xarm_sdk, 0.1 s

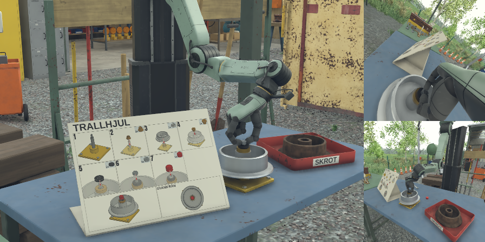R 587 100 125, 2 -4 -100, 6 -100 4, 5, tips 22 39 128, 24 71 130, 8 54 76, -14 52 68. Base. Camera 2029 -528 614, -93 27 -25, 28 96 0
arm.set_servo_cartesian([586.8, 100.0, 124.9, 177.8, -0.8, 3.5])
arm.set_gripper_position(37)
arm.move_thumb(22.4, 38.5, 127.9)
arm.move_index(24.1, 71.3, 130.3)
arm.move_middle(8.4, 54.0, 76.2)
arm.move_ring(-13.5, 52.0, 67.8)
base.move(0.0, 0.0, 0.0)

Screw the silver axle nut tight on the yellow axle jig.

arm.set_servo_cartesian([586.0, 100.9, 124.8, 178.0, 0.1, -10.3])
arm.set_gripper_position(0)
arm.move_thumb(23.3, 47.4, 124.7)
arm.move_index(25.8, 61.2, 125.4)
arm.move_middle(8.4, 53.6, 76.4)
arm.move_ring(-13.5, 52.1, 67.8)
